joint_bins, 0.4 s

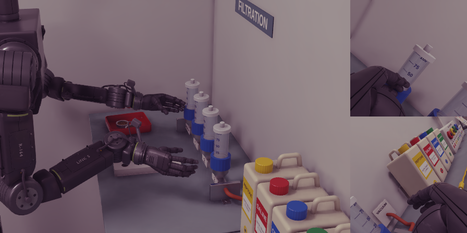R joints -9 7 -27 113 -67 -56 151, 498 -145 134, 95 24 -22, 24 -97 0, 78, tips 13 -6 104, 18 84 106, 4 85 106, -11 84 102, -23 83 89. L joints -3 40 -22 109 -29 -19 148, 534 205 135, 63 -75 -21, -76 -65 0, 80, tips 12 7 104, 18 -85 105, 3 -87 105, -11 -85 102, -24 -84 88. Torso joints 837. Base. Camera 202 -1435 846, 18 90 -41, 98 -20 0

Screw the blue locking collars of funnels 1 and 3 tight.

128 128 127 129 127 127 128 248 128 128 128 128 128 128 128 128 128 128 128 128 128 128 128 127 128 129 129 128 128 128 249 128 128 128 128 128 128 128 132 129 128 128 128 128 128 128 128 128 128 128
